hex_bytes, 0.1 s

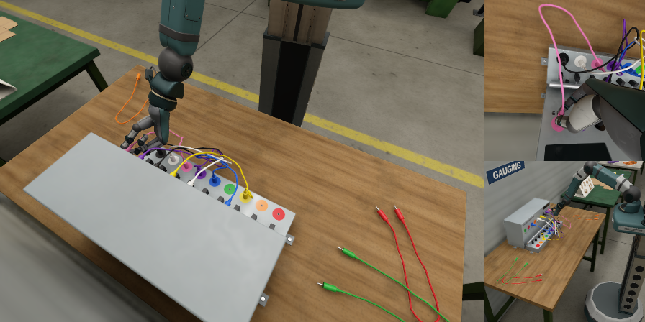R -287 465 348, -82 21 -53, 36 91 -20, 0, tips 13 37 124, 16 58 125, 7 43 69. Camera 1447, -1 83 55, 100 1 0

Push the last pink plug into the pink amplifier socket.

7DF7F6819800800800FFF800800800800800800800800800
